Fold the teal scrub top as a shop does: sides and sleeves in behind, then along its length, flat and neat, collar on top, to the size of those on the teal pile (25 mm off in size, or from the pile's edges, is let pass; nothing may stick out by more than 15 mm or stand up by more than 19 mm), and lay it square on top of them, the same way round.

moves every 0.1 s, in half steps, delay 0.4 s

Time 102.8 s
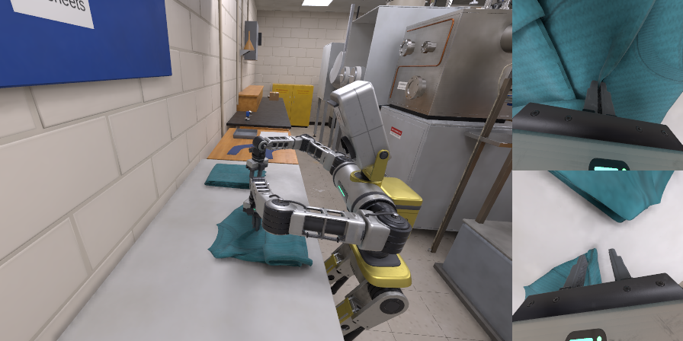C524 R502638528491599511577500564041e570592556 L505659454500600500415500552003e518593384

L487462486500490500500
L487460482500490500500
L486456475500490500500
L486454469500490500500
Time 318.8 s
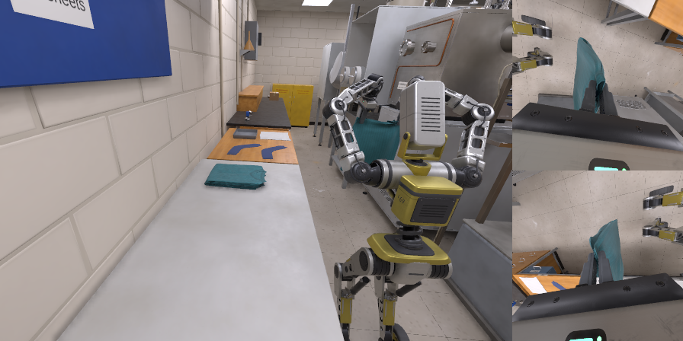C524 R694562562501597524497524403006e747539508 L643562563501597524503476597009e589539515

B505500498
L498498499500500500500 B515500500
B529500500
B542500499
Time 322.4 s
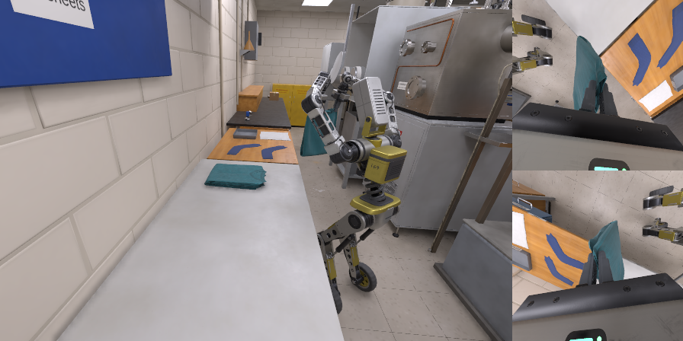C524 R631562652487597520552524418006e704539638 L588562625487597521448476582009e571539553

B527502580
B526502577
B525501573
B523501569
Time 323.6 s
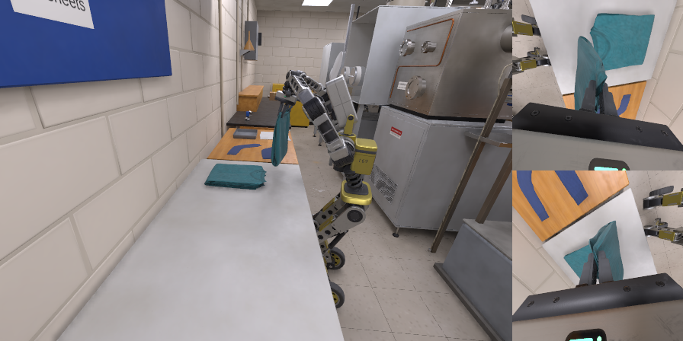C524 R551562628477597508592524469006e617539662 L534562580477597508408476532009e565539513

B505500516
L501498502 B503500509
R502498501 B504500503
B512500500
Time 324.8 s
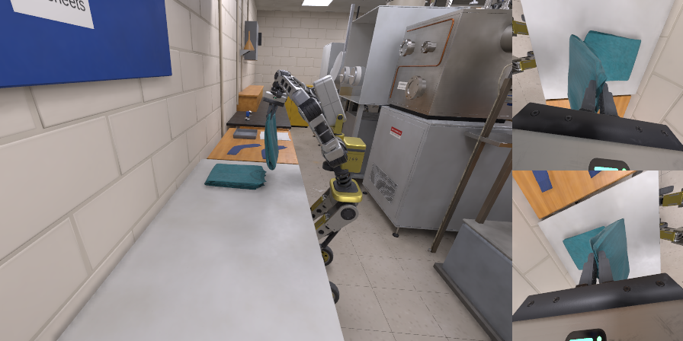C524 R528562619477597504595524482006e589539661 L518562569477597505405476518008e560539506

hold
hold
hold
L500500500
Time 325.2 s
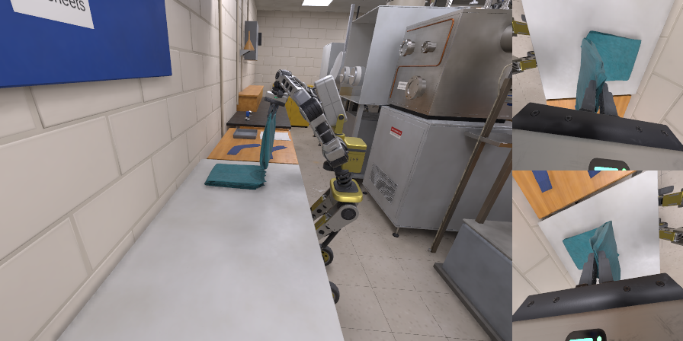C524 R529562618476597504595524482006e590539661 L520562569476597505405476518008e560539506

hold
hold
hold
hold
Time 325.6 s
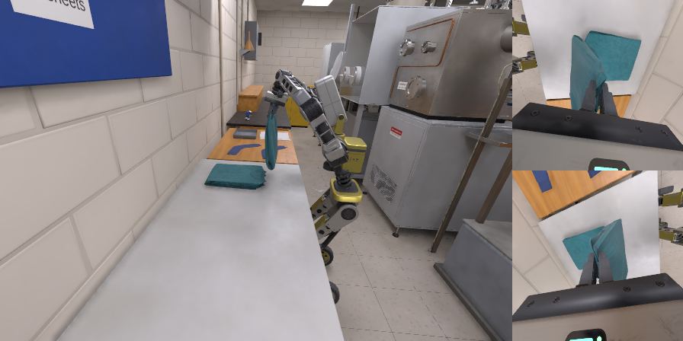C524 R529562618476597504595524482006e590539661 L520562569476597505405476518008e560539506

hold
hold
hold
hold
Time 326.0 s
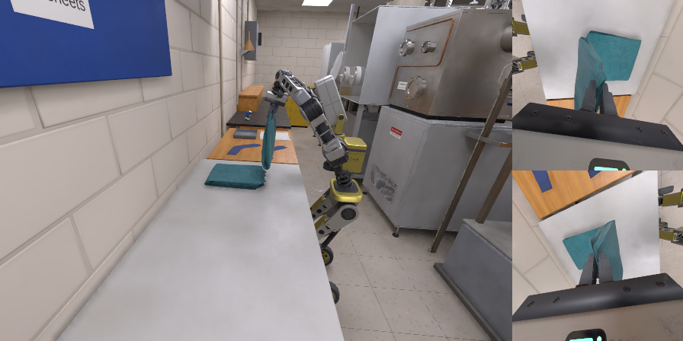C524 R529562618476597504595524482006e590539661 L520562569476597505405476518008e560539506

hold
hold
hold
hold
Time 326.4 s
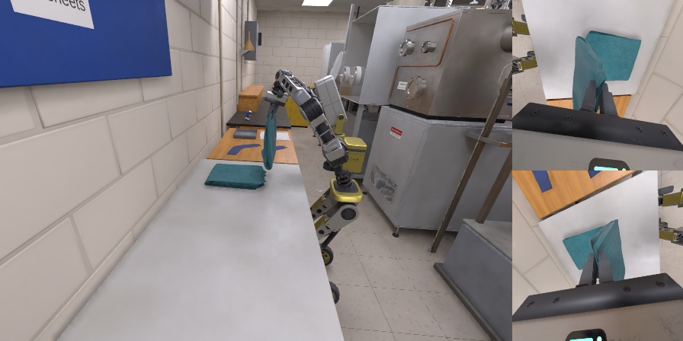C524 R529562618476597504595524482006e590539661 L520562569476597505405476518008e560539506

hold
hold
hold
hold
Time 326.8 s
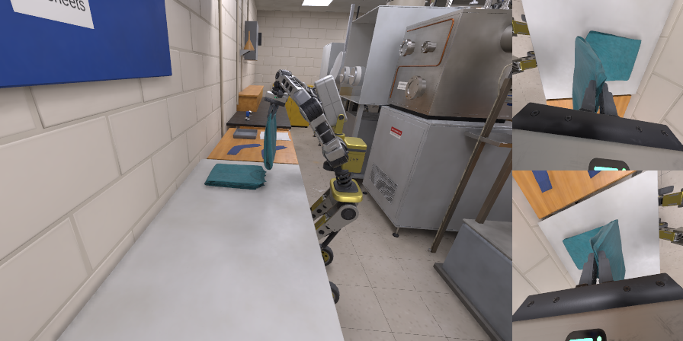C524 R529562618476597504595524482006e590539661 L520562569476597505405476518008e560539506

B502500506
B509500521
L499500498 B516501538
R495502496 B519501546
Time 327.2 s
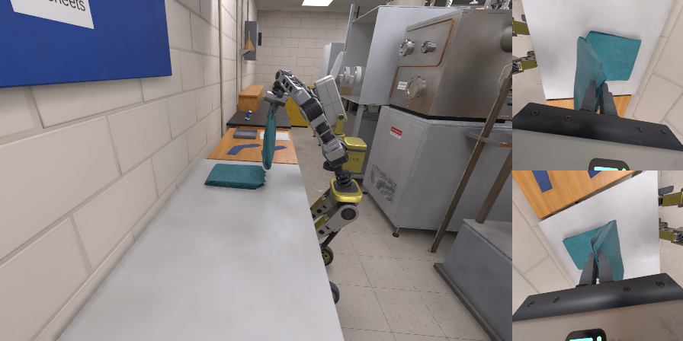C524 R529562618476597504595524482006e590539661 L520562569476597505405476518008e560539506

B517501542
B511500526
R503498503
R503498505 L503498503
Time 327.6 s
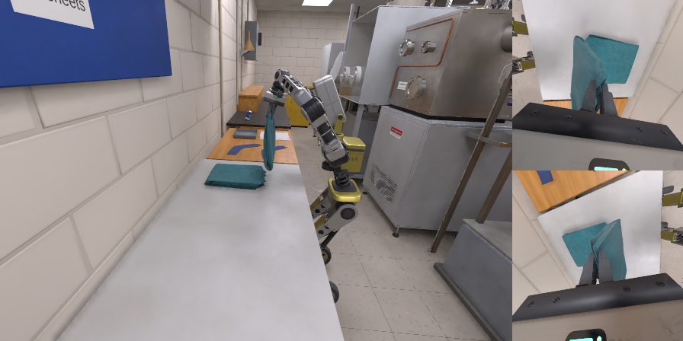C524 R524562613476597503596524488006e582539660 L518562563476597503404476513008e561539503

hold
L500500500
hold
hold
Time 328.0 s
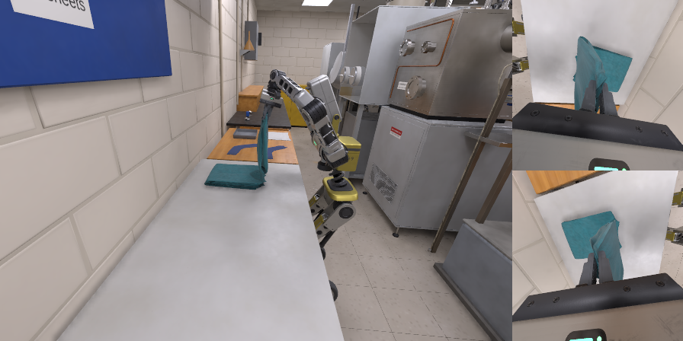C524 R515562605476597501597524496006e569539656 L513562554476597501403476504008e562539498

hold
hold
hold
hold
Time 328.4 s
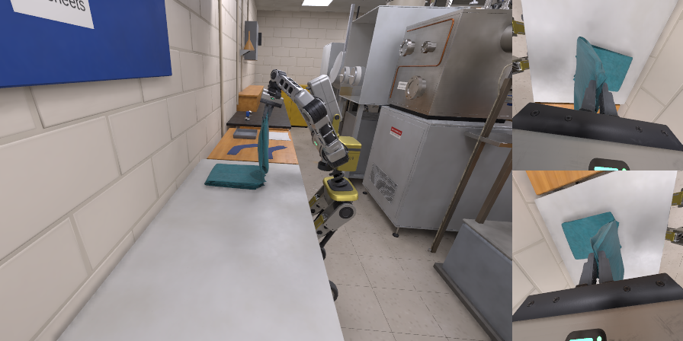C524 R516562605476597501597524496006e570539656 L514562555476597501403476505008e562539499

hold
hold
hold
hold
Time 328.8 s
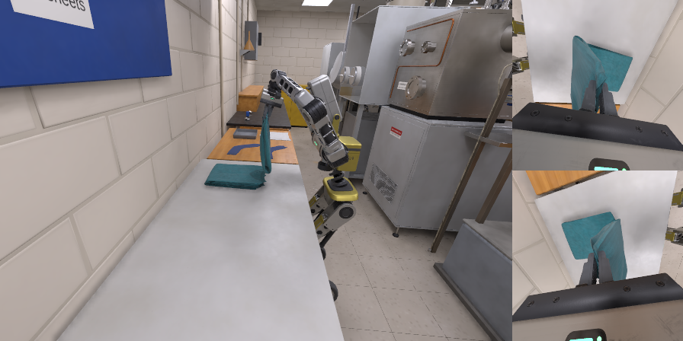C524 R516562605476597501597524496006e570539656 L514562555476597501403476505008e562539499

hold
hold
hold
hold
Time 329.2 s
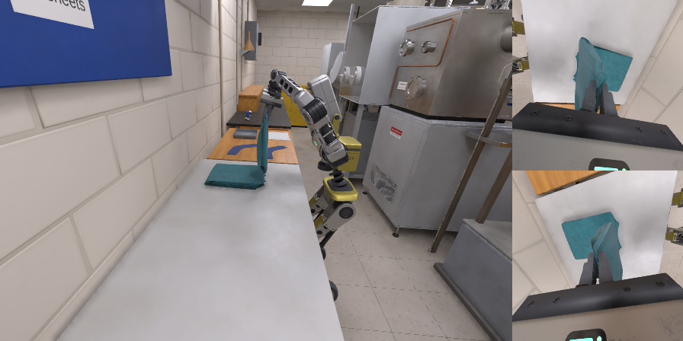C524 R516562605476597501597524495006e570539656 L514562555476597501403476505008e562539499

hold
R494500500499500502500 L494500500499500502500
R487500500501500504500 L487500500501500504500
R476500503500500506500 L477500502500500506500
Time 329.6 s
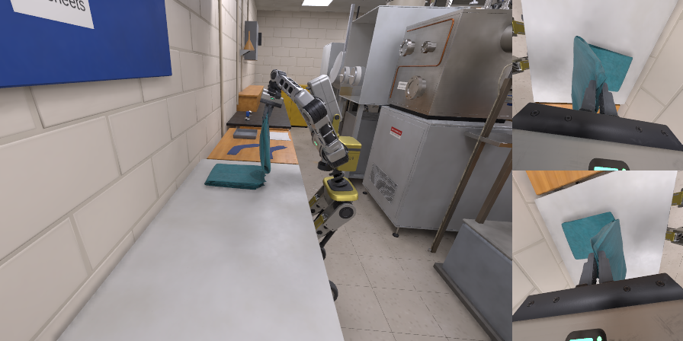C524 R516562605476597501597524495006e570539656 L514562555476597501403476505008e562539499

R470500504500500508500 L470500504500500508500
R465500504501500511500 L463500504499500510500
R462502503501500511500 L462500503501500511500
R460502503500500513500 L457500504500500513500
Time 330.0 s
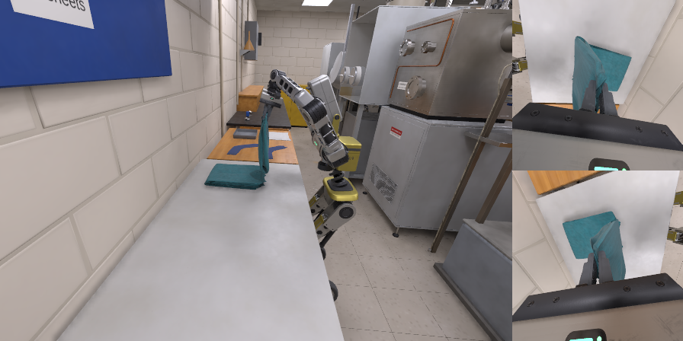C524 R515562605475597501597525495006e570539656 L513562555475597501403475505008e562539499

R455502504502500513500 L453502505500500513500
R452500507502502515500 L450502506502500515500
R448502506499502516500 L446502505501500517500
R444502505501500517500 L443502504501500517500
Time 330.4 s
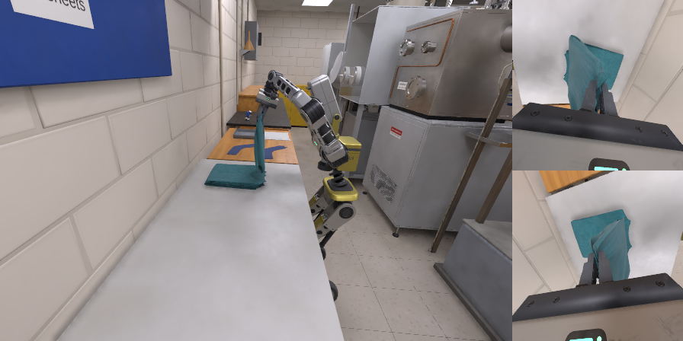C524 R507562606468595501595532495006e568540655 L505562556468595502405468505008e560540500

R438504507501500517500 L438502505501500519500
R436504506501502519500e488506490 L434504506500500521500
R436504506502502521500e490506491 L431506507500502521500e488508513
R436504506502502521500e488508492 L433504508502502521500e488508513
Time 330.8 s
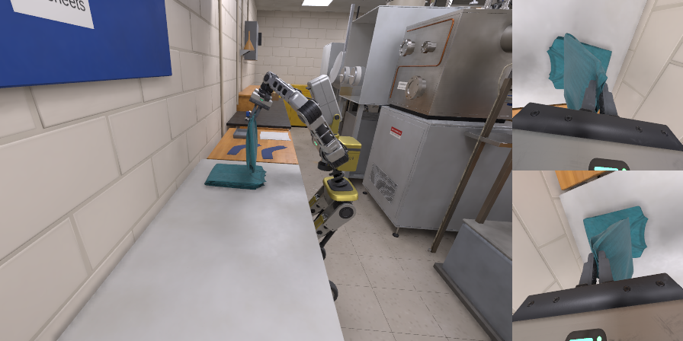C524 R497563607458591502591542495006e565541655 L494563557458591502409458505008e557541502

R434506506500500521500 L434504506503500520500e485510510
R436506504503500520500 L434506506503500520500e482514511
R438506505503502520500 L434506506500502521500
R440506505501502519500 L436508504500502521500
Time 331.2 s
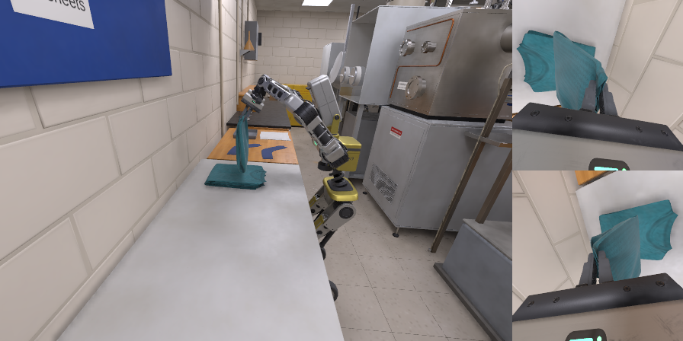C524 R485563608448585503585552494006e562543652 L482564558448585503415448505008e554543505

R442508506501502519500 L440508505501502519500
R442508506501502519500 L440508505503502520500
R444510505501502519500 L440508505503502520500
R446510505503502520500 L443510504501500517500
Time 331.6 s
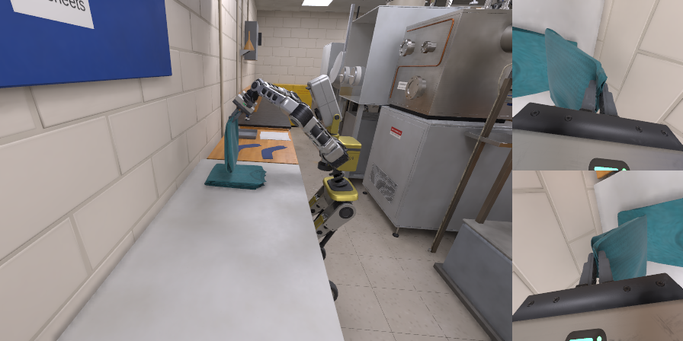C524 R471565610436577505577564495006e559545650 L468565559436577504423436505008e550546508

R446510505503500518500 L444510505501500517500
R450512506502500515500 L448512506501502517500
R455514504500502515500 L453512505502502515500
R460514503500502515500 L457512504500500513500
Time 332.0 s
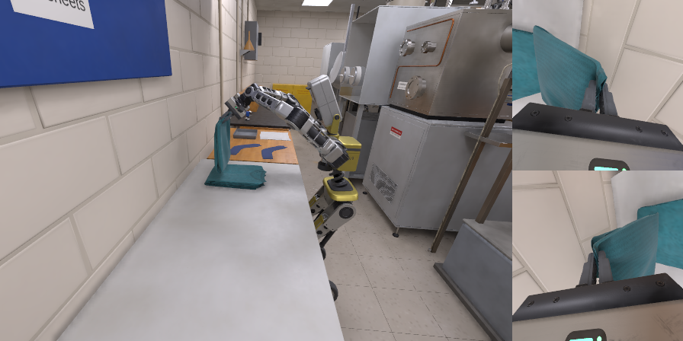C524 R457567611426567506566575494006e554549648 L453567560425566507434425506008e546550511

R463512504500500513500 L462512503500500513500
R468512503501500511500 L466512503500502513500
R472510502502502509500 L470512502501502511500
R477512502502502509500 L473512500502500509500
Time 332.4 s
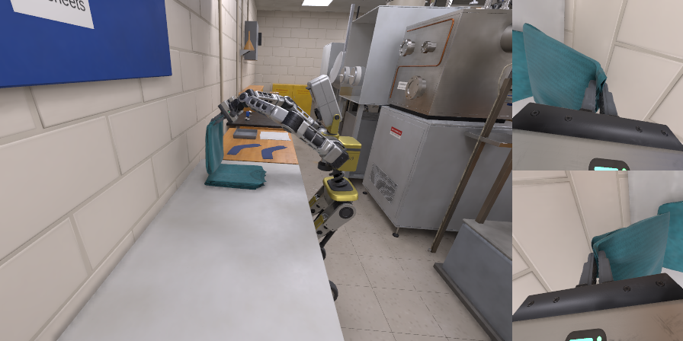C524 R447570612419559508558581495006e550553646 L443569561419558508442419506008e542555514

R479510502502500509500 L477510502502500507500
R479510502500500506500 L479510502500500506500
R480508503500502506500 L480508503500500506500
R487506502 L485506502500500506500
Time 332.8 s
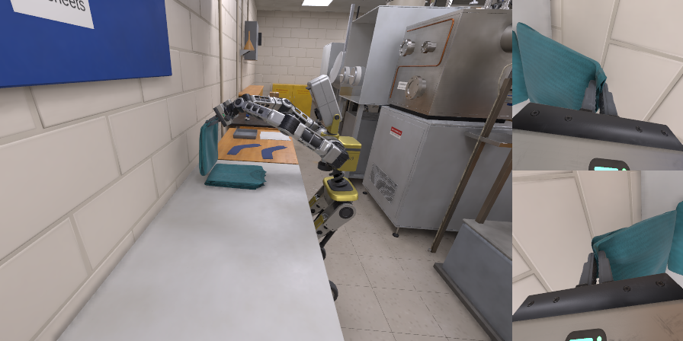C524 R439573613414551509551586495006e547557644 L434573562414551509450414506008e539559517

R493506502501500502500 L492504500
R496502501 L496502501
R498500499499500502500
hold
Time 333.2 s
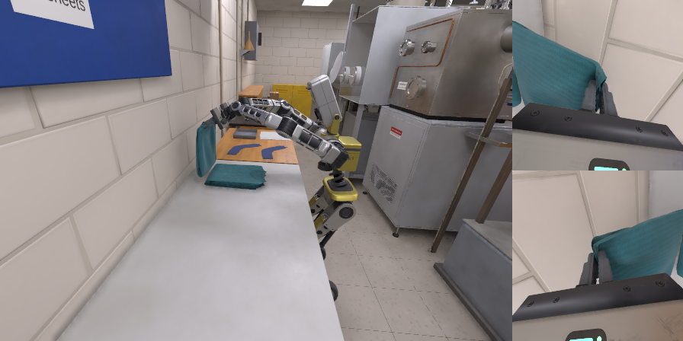C524 R434575613412547510546588495006e546559642 L429575563412547509453412505008e537563519

hold
hold
hold
hold
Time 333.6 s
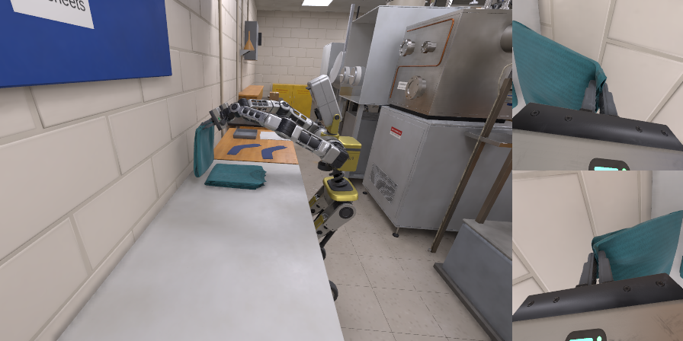C524 R433576613412546510545589495006e545560642 L428576563412546509455411505008e537564520

hold
hold
hold
hold
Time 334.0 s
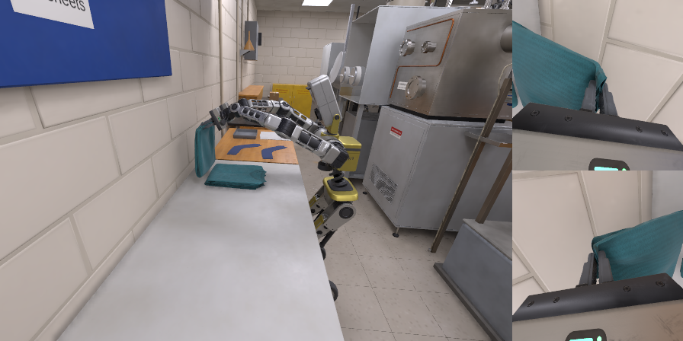C524 R433576613411545510545589495006e545560642 L428576563412546509455411505008e537564520

hold
hold
hold
R501500502 L501500502
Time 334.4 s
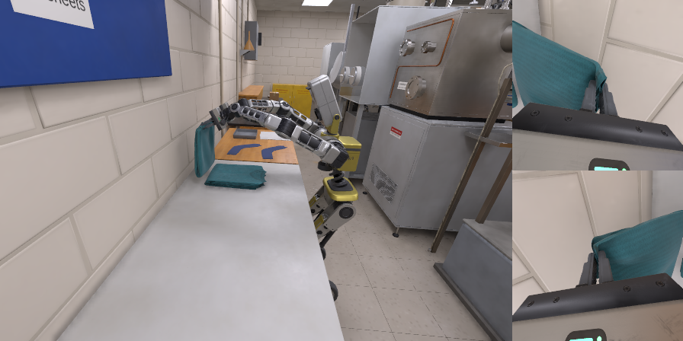C524 R433576613411545510545589495006e545560642 L428576563412546509455411505008e537564520

R503500505 L503500505
R504502509 L504502507
R505504512 L505502510
R505504512 L505504512
R505506510 L505506512
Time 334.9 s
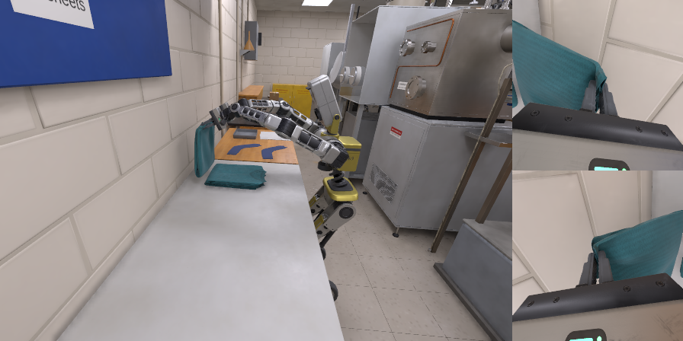C524 R433576613411545510545589495006e545560642 L428576563412546509455411505008e537564520

R505508510 L505508510
R506508508 L504508507
R505508506 L503508505
R503510505 L503510503
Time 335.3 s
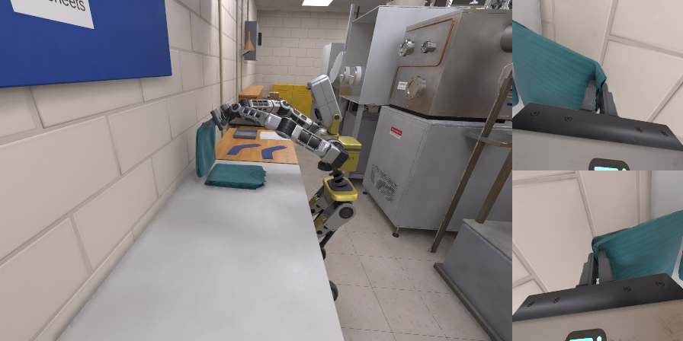C524 R434577616411545510545589495006e546559645 L429577565412546509455411505008e537563521

R503512505501500498500 L503512503
R503514503 L504512501501502498500
R504514499501500498500 L504512501
R504514499 L504514499
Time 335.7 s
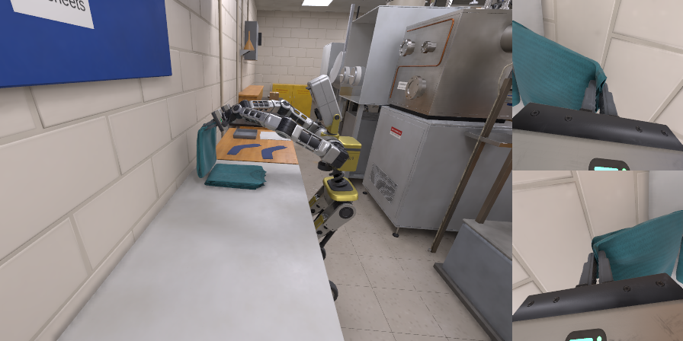C524 R436579617411545510545589495006e547559647 L430578567411546509455411505008e537563521

R506512500499500498500e504494501 L504514499
R508512500 L507512498499498498500
R511512499 L511512499
R510514501 L513512500
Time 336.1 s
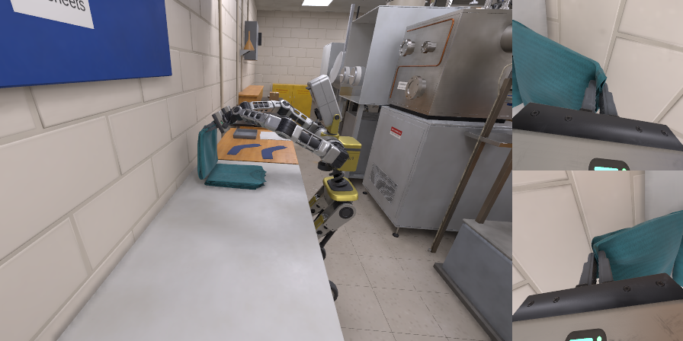C524 R436582617412547510546589495006e547559649 L431581567412547510454412505008e537563519

R513512500501502498500 L513514498e506488487
R515512498 L515514498501500498500e508488488
R520512497501500498500 L520512497
R521514500499500498500 L520512497501500498500
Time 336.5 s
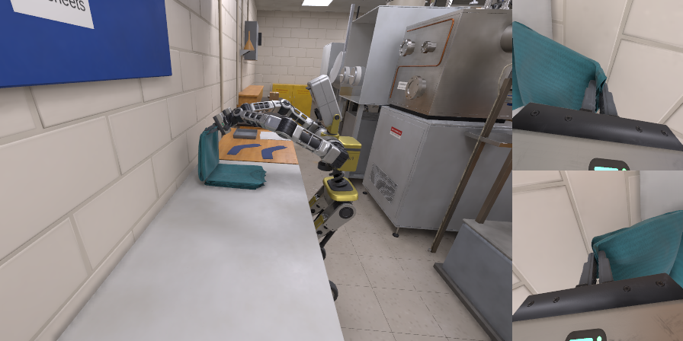C524 R438584617412547509547588495006e548558650 L432584567413548509452412505008e537563518

R523512498499500498500 L521512498499500498500
R526512497501500496500 L524512497499500498500
R528512496501500496500 L528510496499500496500
R529512494499500496500 L531512494
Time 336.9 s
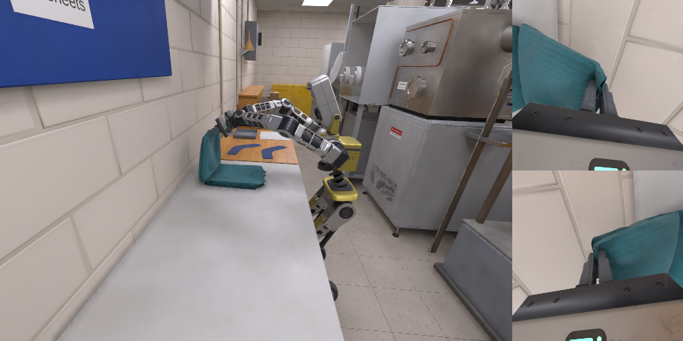C524 R442587617413549510549587495006e549557651 L436587567413549510452413505008e538561515

R531512494 L531514494501502496500
R533514493499502496500 L533516495499502496500
R535518496 L533516493
R535518496499500496500 L535518494499500498500
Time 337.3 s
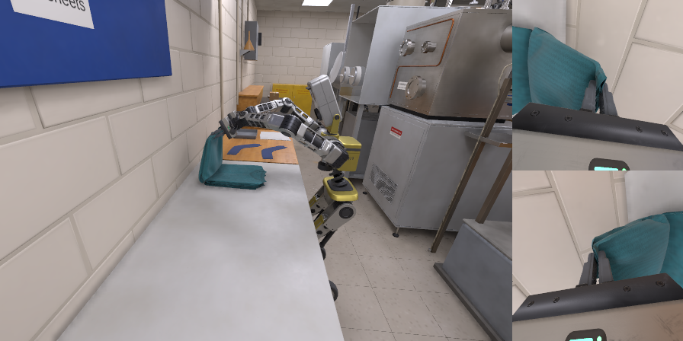C524 R447590616415551510551586494006e551556654 L441590566415551509449414506008e540559511

R535520496 L535520494499500496500
R535522494501500496500 L535522494
R535524494501502496500 L533522493499500496500
R537524494499502496500 L535524494e510490486
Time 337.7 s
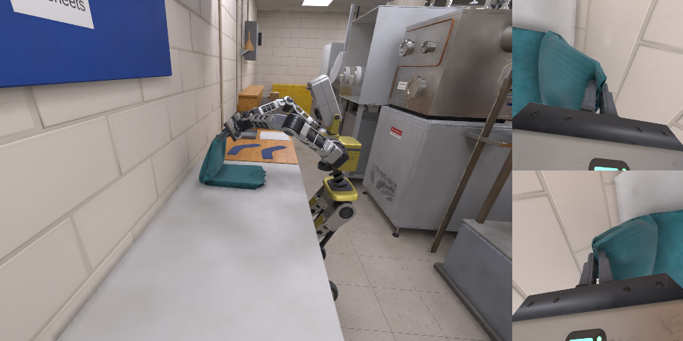C524 R454593615416553510553585493006e553554657 L448593565416553510448415506008e542556506

R537524494 L535524494499500496500e510490486
R535526494499500496500 L535526494e508494486
R533526493 L533526493501500496500
R533526493499500496500e508494502 L533526495499500496500
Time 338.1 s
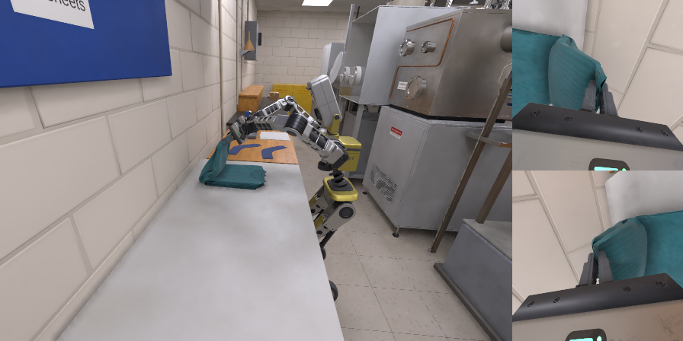C524 R461598614417555510555583494006e556553659 L455597564417555510445417507008e544555502

R533524495 L531524494
R531522494 L529522494499500498500
R528522496501500496500 L526522495
R524522495499500496500 L524522495501500496500
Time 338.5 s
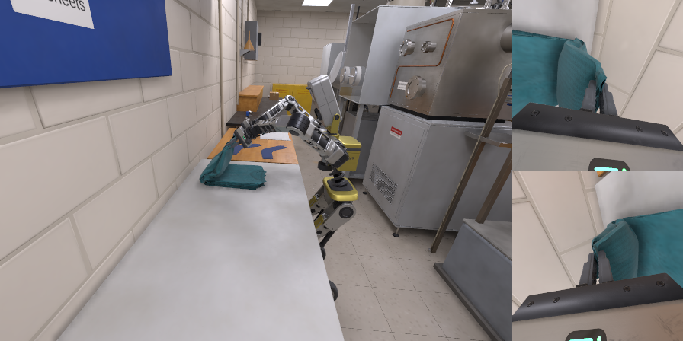C524 R470604612419558510557582493006e557553662 L463604562419558510443418507008e546554498

R524522497499502496500 L524520495499500496500
R522520496 L522520496
R520518497501500498500 L520518497499500498500
R520516497 L518518497
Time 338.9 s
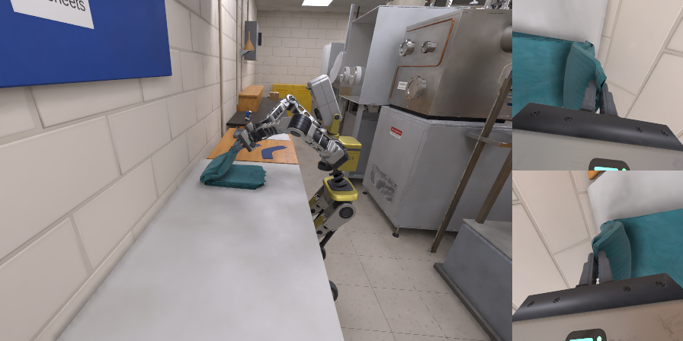C524 R476608611420560510559580493006e558552662 L470608561420559510442419508008e547554496

R515514498499500498500 L515514498501500498500
R511510499 L511510499
R504504499
hold
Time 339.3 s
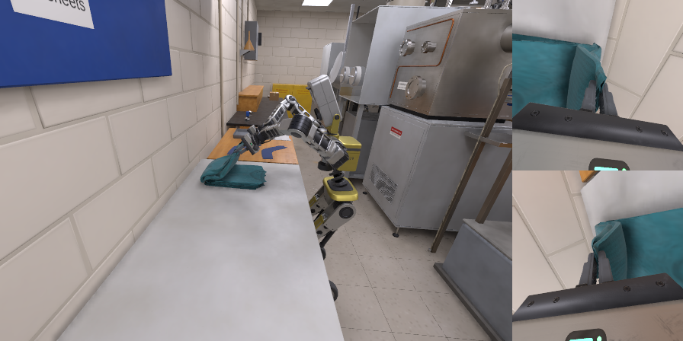C524 R480612610421561510560579493006e558552663 L474612560421561510440421508008e548554494

hold
hold
hold
R500500500
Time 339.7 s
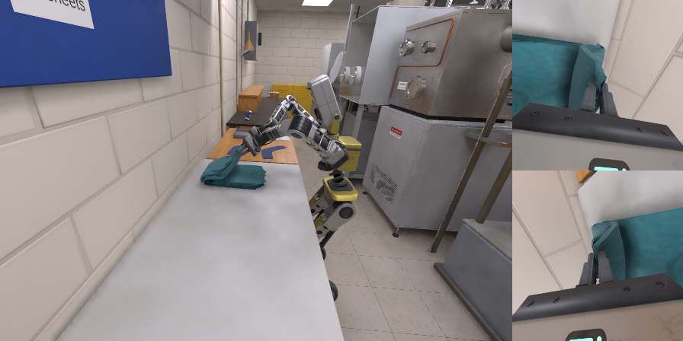C524 R482614610422562510561579492006e558553663 L476614560422561510439421508008e548555493

hold
R502500499 L504500499
R506502500 L507500498
R511502499 L511502497
R513504498 L513504498e506494500
R516504496 L515504498
R518506497 L518506497
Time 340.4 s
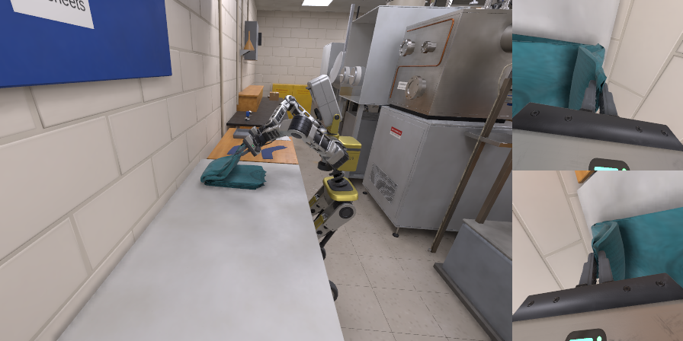C524 R483614610422562510561579492006e558553663 L476614560422561510439421508008e548555493

R520506497e503492497 L518508495
R520508497 L520510497
R520512497 L520510497
R520514497 L522514496
